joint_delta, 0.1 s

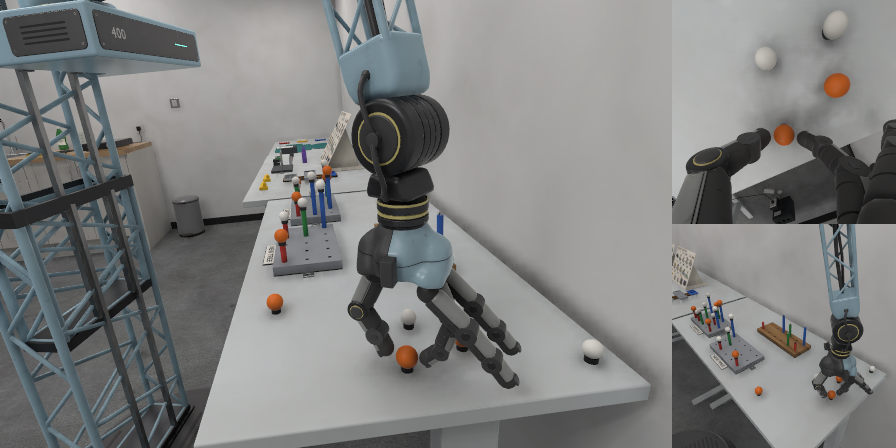R joints 24 72 -3 94 10 15 -16, 641 -283 38, 0 0 -100, 95 -31 0, 35, tips 0 -30 175, 30 124 157, 0 28 178, -30 124 157. Torso joints 844. Camera 635 -721 364, -16 93 -32, 99 14 -8

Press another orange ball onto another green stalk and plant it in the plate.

R500502500499500499500501t500499500i500501499m500501500r500500500
